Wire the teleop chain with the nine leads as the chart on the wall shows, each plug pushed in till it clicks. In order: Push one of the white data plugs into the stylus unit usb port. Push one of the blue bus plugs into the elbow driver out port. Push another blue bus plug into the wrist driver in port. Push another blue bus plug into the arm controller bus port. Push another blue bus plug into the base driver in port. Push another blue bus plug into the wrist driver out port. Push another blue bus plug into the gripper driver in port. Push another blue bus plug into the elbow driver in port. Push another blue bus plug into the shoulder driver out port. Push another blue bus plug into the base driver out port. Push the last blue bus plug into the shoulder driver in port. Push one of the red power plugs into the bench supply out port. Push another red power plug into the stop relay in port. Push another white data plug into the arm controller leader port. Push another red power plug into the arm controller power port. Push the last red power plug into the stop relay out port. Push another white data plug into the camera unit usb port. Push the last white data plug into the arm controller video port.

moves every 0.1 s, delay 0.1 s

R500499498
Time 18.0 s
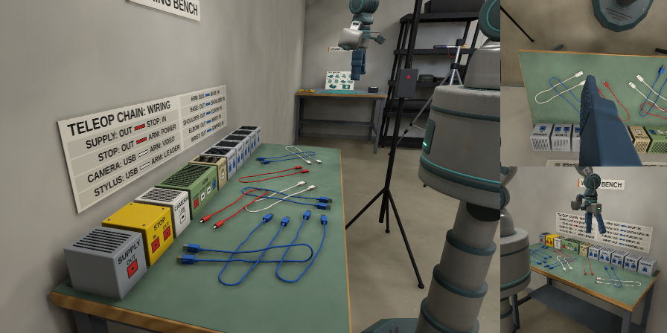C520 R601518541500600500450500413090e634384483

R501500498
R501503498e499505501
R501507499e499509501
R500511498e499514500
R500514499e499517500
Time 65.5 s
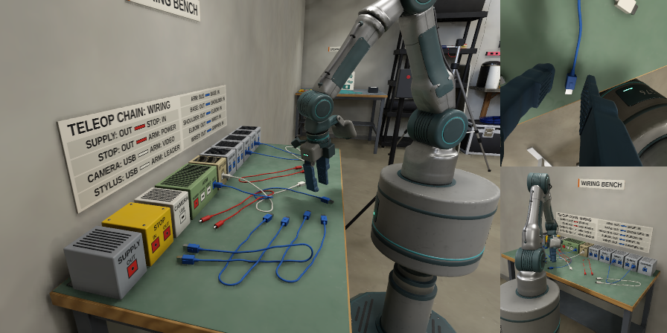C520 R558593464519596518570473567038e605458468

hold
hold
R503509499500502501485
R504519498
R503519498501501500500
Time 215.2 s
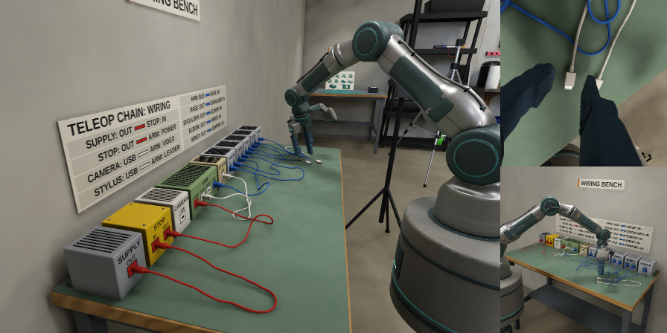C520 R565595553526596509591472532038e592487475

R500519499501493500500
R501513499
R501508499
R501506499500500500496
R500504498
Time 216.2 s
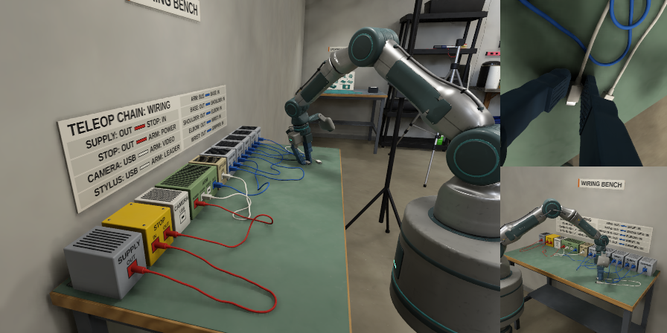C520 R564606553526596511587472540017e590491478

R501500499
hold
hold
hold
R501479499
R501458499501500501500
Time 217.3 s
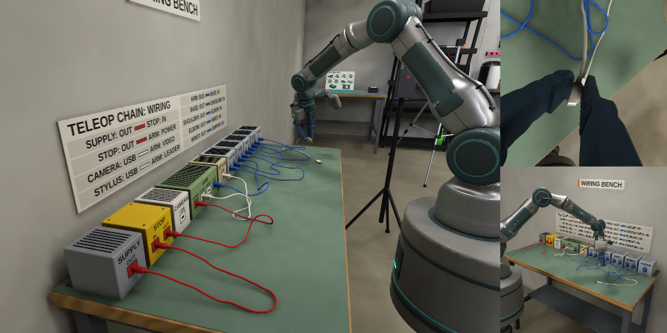C520 R564573558516594529593476527015e599473464

R499435520514511510500
R498435521514512511500
R499434522514511511500
R499434521513510511500
R499433519513510512500
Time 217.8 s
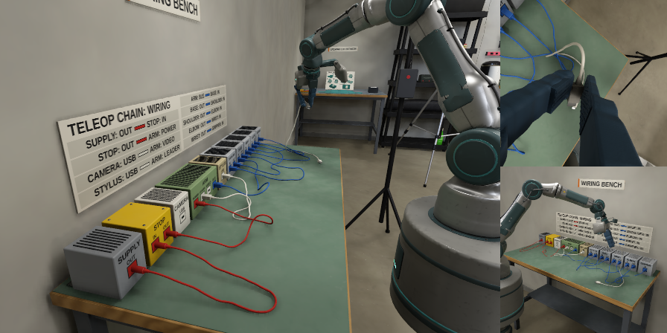C520 R563539570507587549600491503015e605465456

R499433517513509512500
R499432514513508512500
R498431511513507512500
R499430509513507512500
R500430506512506512500
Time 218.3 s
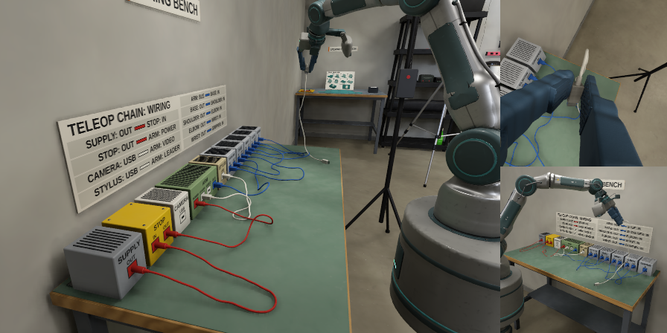C520 R562506577498575566599512489015e609461451

R500430504511505512500
R500429502511504511500
R500429499509503511500
R499431492506503510500
R498437482503502509500
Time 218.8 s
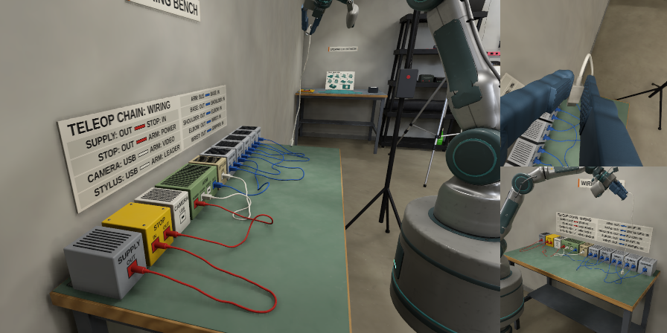C520 R562465578490560579592536484015e611459448

R494460459499500507500
R491484436495498504500
R490497423490497502500
R490502422486496500500
R489505425483495499500
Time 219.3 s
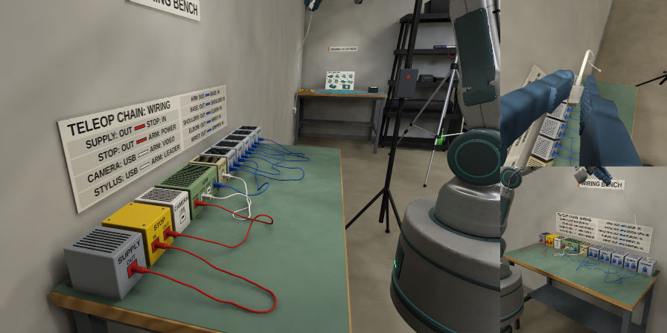C520 R557455547483567572589542482015e617451429

R490504424482496498500
R491502423481496497500
R491503423481496496500
R490510425481496495500
R491516426481496495500
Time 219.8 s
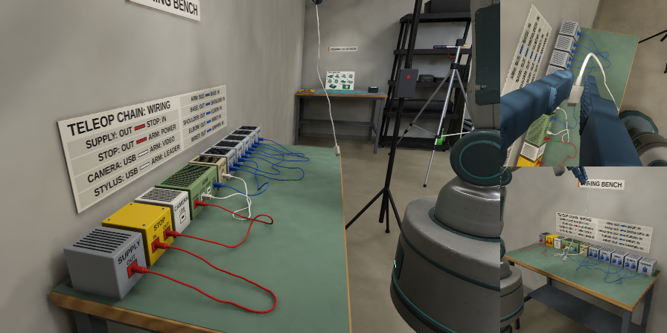C520 R551458507483587546592530477015e620449419

R491521428483497495500
R491524429485497496500
R491525430487497498500
R491525431488497499500
R491526431488498500500
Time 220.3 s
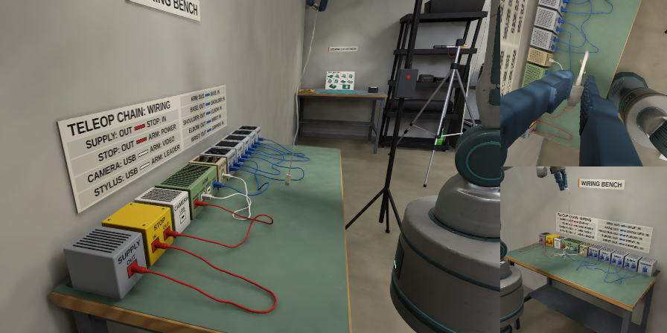C520 R545471470486596524595520475015e628447409

R492527432489498499500
R497532437490497498500
R501537441490498498500
R504541445488502496500
R502542446486507493500
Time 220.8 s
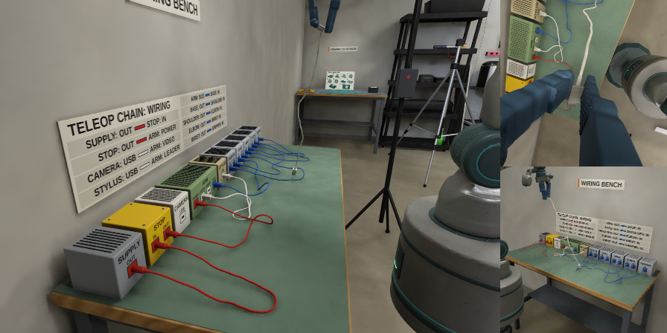C520 R543487440488599509596514474015e637447405

R495541447484516492500
R488540446483525492500
R483537449483532492500
R479534454485536491500
R476535459488538489500
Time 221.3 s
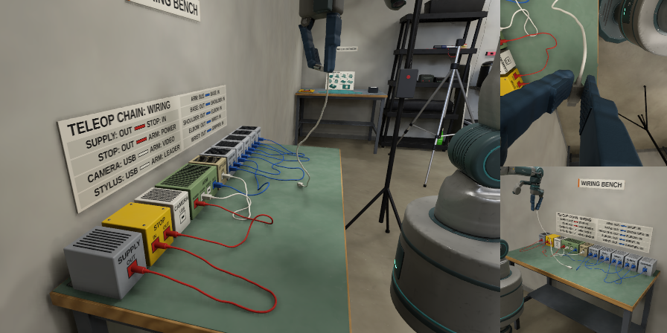C520 R537510410501598481572486431015e630447407

R472539464490539487500
R466544471493540488500
R461549478496539490500
R457552487498536495500
R455554495499533500500
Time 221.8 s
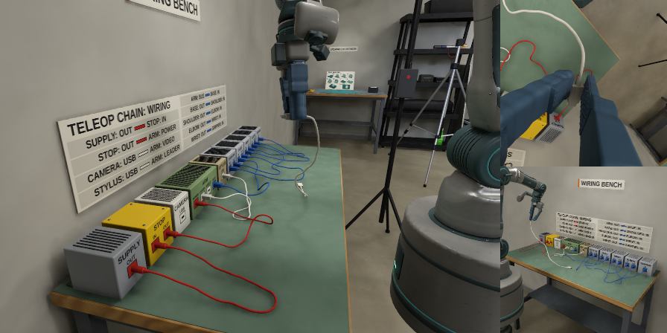C520 R517535396502595470506470405015e609450408

R455553502500528502500
R455553508500523502500
R456553512500517502500
R458553514500512502500
R460552517
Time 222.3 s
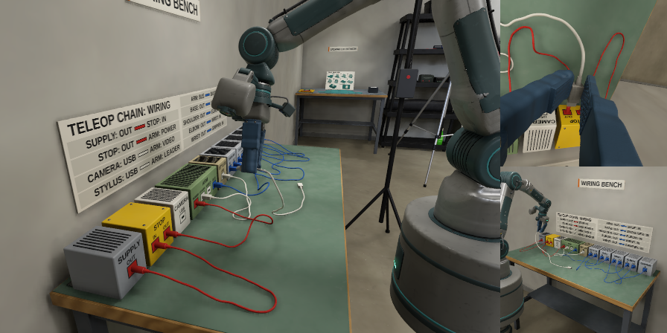C520 R494563400490595471471469409015e586459411

R461551519500501501500
R463550520500498501500
R465547519500497501500
R467539516500497502500
R470532514
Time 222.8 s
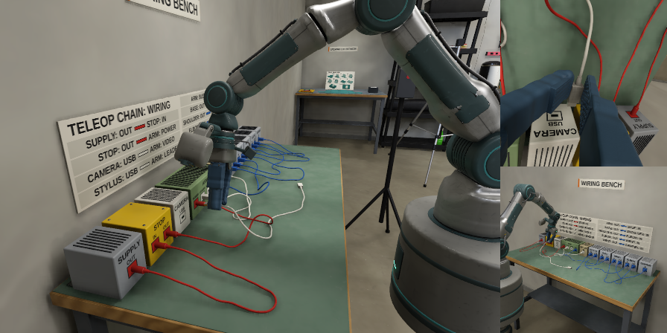C520 R476586409491595470473469409015e566473416

R474525511500499501500
R478519508
R487511505
hold
hold
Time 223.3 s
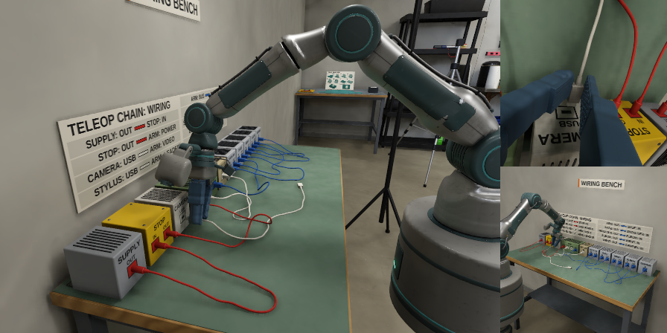C520 R465597413491595470474469409015e553487419

hold
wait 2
R501499501
R502499501
R502498501
hold
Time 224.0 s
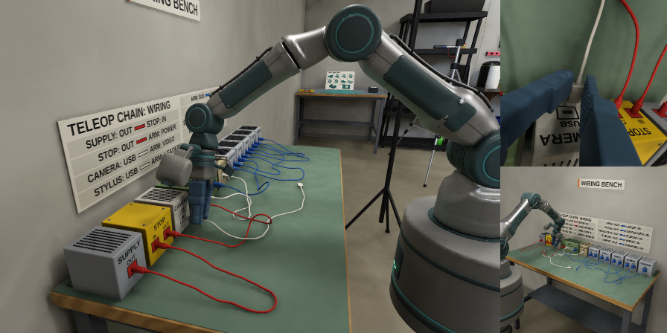C520 R465597413490595470474469409015e553487419

hold
hold
R500499501
R498499502
R497499503
R496499503
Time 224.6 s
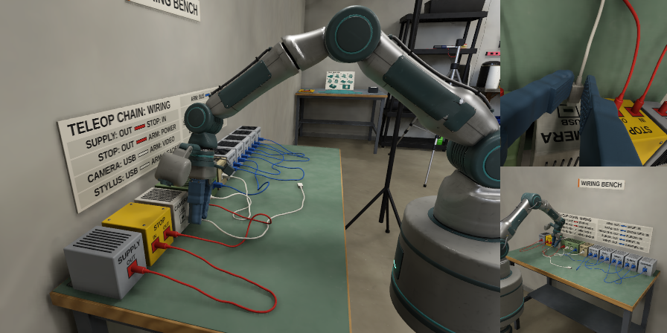C520 R464597414491595470474469409015e553488420

R496499503
R496498502
R496498502
R496498502501500501500
R495498502
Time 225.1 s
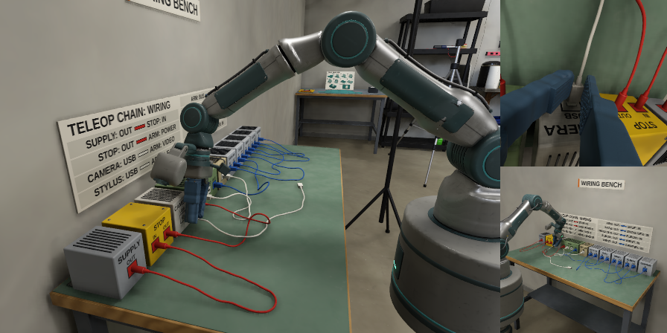C520 R462597415491595470474469408015e551490420

R493498502
R493498502
R495498502
R497498502
hold
hold
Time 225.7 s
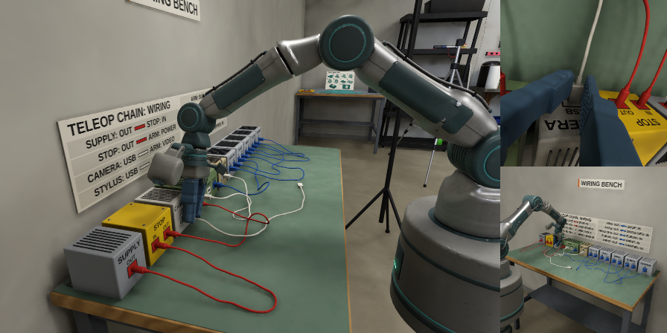C520 R461597415491595471474470408015e550492420

R499498501
R501498501500500501514
R501498501500500501507
hold
hold
R502495501
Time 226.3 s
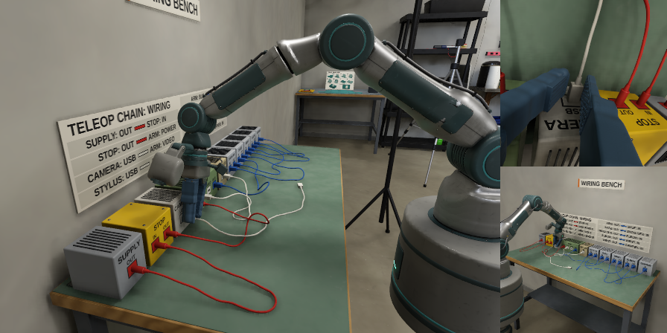C520 R460597415490595471475469408022e551491420

R505479501500501500500
R511463503500503500500
R525464514500509500500
R538477529500515500504
R546490540500520500500
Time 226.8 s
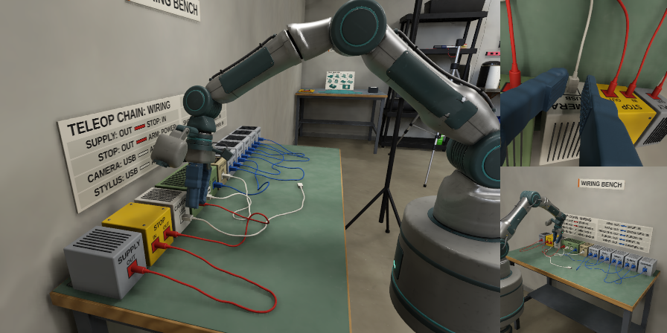C520 R468585419487595472466469411022e562478422

R550498545500522499507
R551502546500523499500
R551503546501523499500
R551503546501523498500
R551503547501523498505
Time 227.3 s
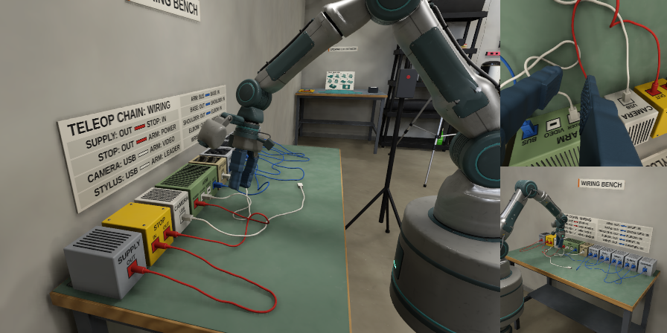C520 R491585440478595478436469430029e578466427

R551503547501523499500
R551502546501523499500
R551502547500523498500
R551503547500523498504
R551504547501523499500
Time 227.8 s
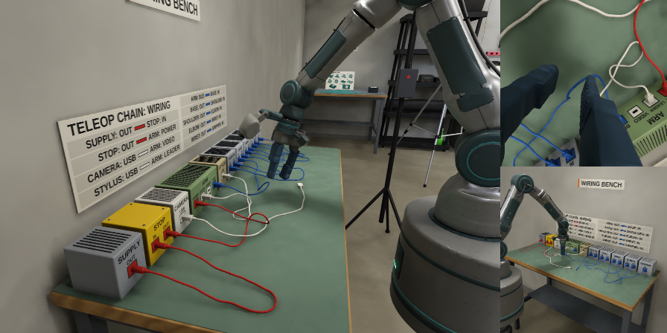C520 R519586465472595489412470464034e594459433

R549506544501522499500
R539516535501518498500
R527523525501513498500
R514518513
R505506505501502499500
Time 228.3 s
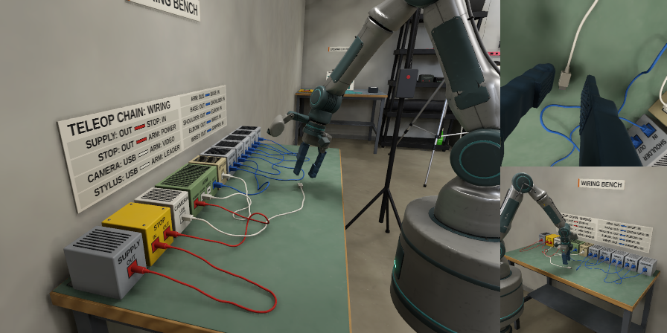C520 R542593485471596498404471497038e602458441

hold
hold
hold
hold
R500499498
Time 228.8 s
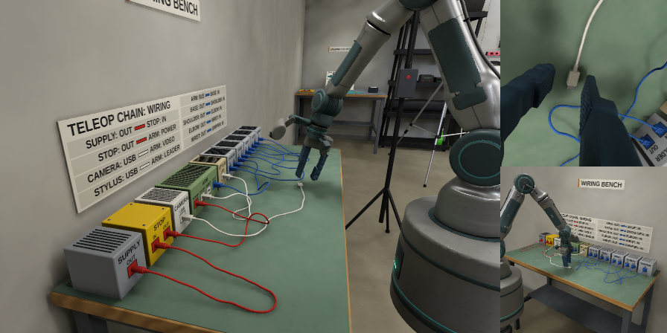C520 R543595487472596499404472499038e602459442

R499499498
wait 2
R501499499
hold
R499505499500500500485
R497514499500499500500
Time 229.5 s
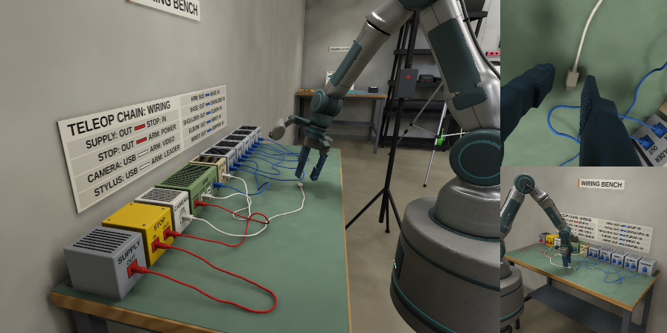C520 R543595486472596500404472499038e601459442

R496519499
R498516499
R500511499
R501507499
R501505499500500501496
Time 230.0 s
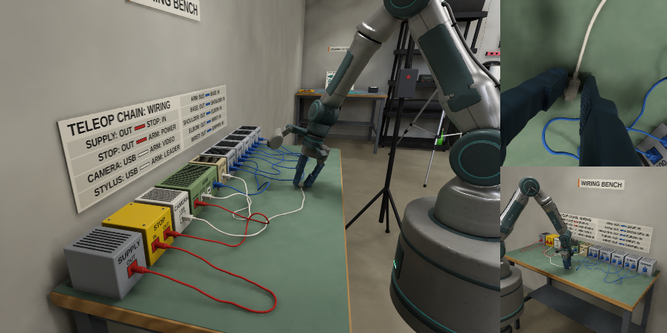C520 R541603486472596499404472498023e597463446

R501503499
R502502499
R501503499
R501503499
hold
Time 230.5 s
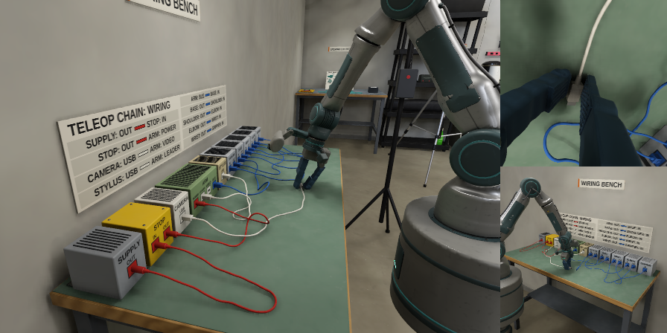C520 R542605486472596499404472498018e596464448

R500502499500500500482
hold
hold
hold
hold
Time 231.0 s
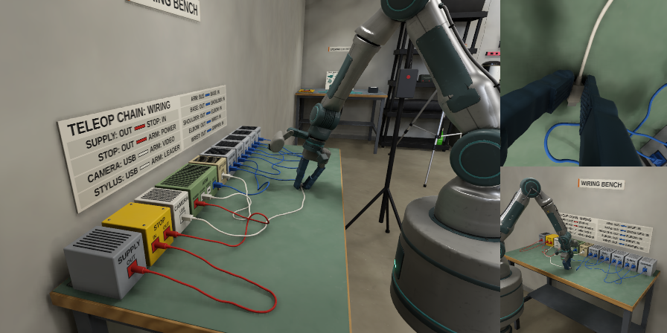C520 R542606486472596499404472498015e596464448

hold
R499483499
R497465497500498500500
R490456490500492500500
R478461483500484500500
R462476475500475500500
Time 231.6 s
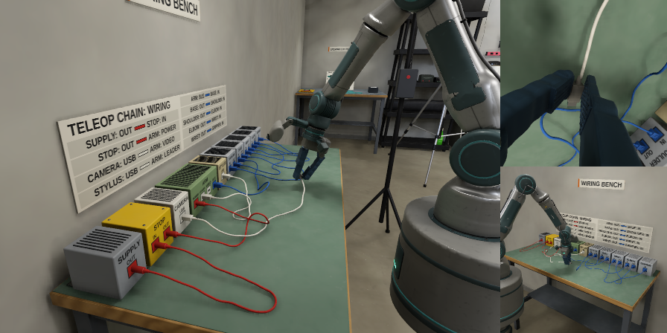C520 R538592484472596497405472490015e601458439

R452491467499468501500
R447499464499464501500
R446500463499464502500
R447500464498464502500
R448500465498464502500
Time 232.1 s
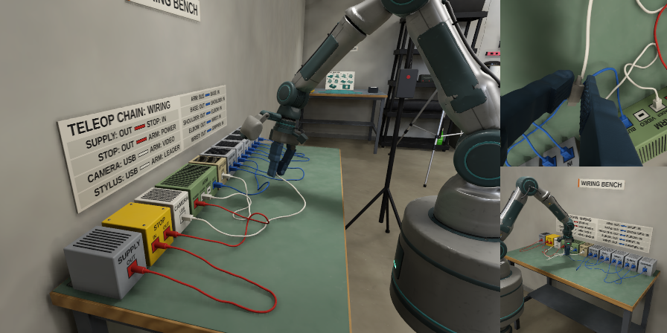C520 R512588467478596481428472437015e584466438

R448502467498466502500
R450504471499469501500
R456509481499477501500
R462514491499486501500
R470516500499494501500
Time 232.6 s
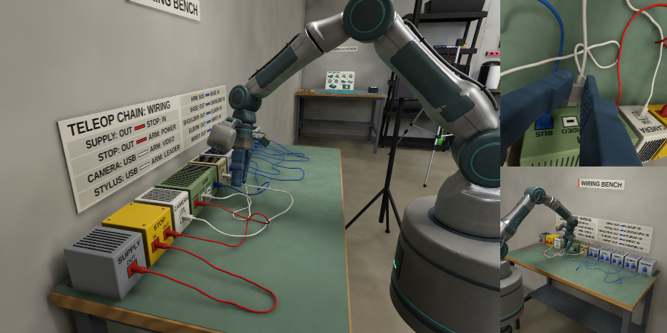C520 R485592454491595471470470409015e564481438

R477515503
R488509503
hold
R501499501500500501500
hold
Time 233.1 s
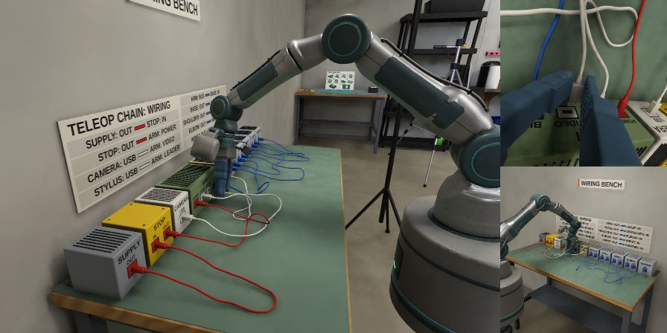C520 R477597455491595470473469409015e559488440

R501499500
hold
hold
R502498500
hold
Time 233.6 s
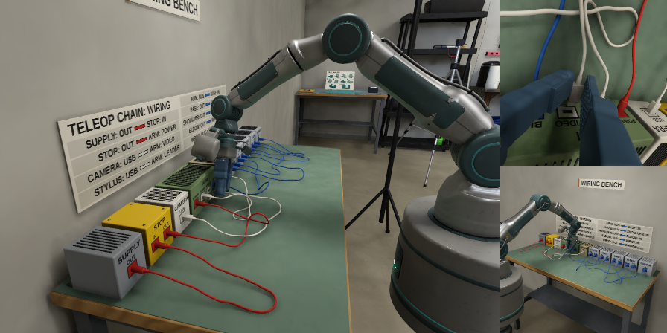C520 R477597455491595470474469409015e559488440

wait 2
R500499500
R498499502
R497499503
R496499503
R496498502
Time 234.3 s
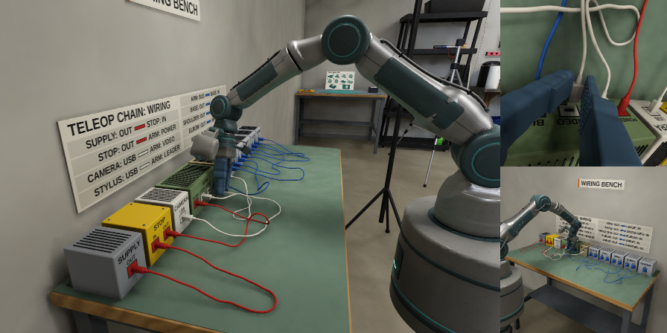C520 R476597455492595470474469409015e558489441

R495498501
R495498501
R496499501
R495499501
R493499502
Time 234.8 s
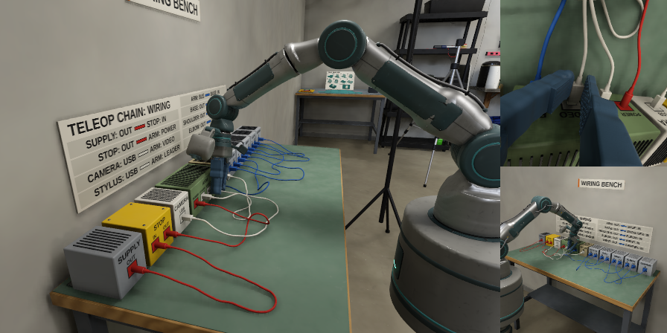C520 R474597456492595470473469409015e556492441

R493499502
hold
hold
R500499500
R501499500501500501514
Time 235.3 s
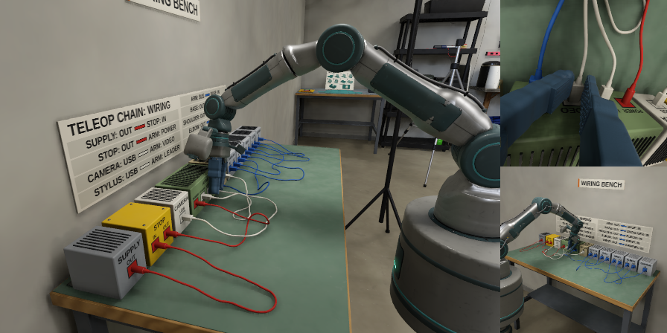C520 R472597457492595470473469409015e556493441

R501499500500500501506
hold
R501498500
hold
hold
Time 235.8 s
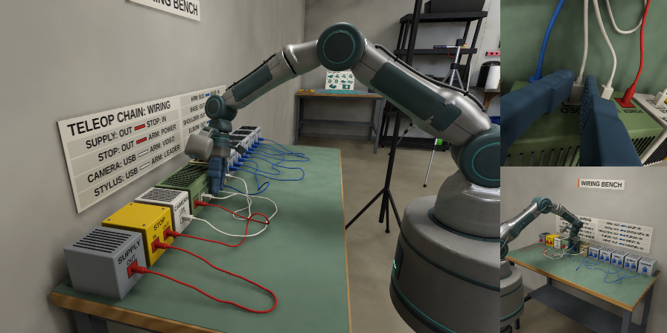C520 R472597457491595470474469409016e556492441

R502495500
R505480498
R509463497500500500505
R517455494
R525457493500500500515
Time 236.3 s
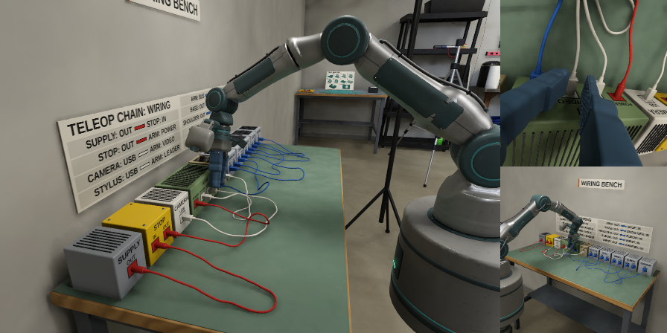C520 R474589456491595470474469409021e559487440

R534460491
R541462490500500499509
R544464489
R541467489
R526479493
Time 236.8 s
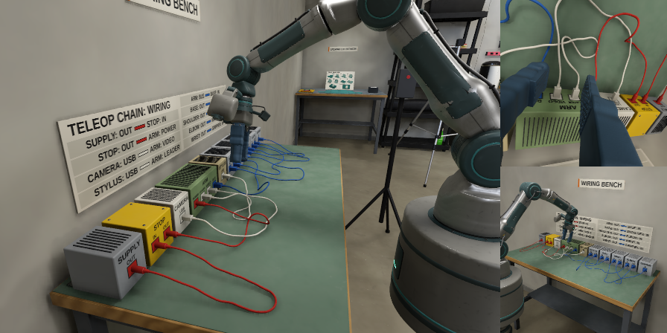C520 R494566451490595471473469409045e581465431

hold
hold
hold
hold
R502498499
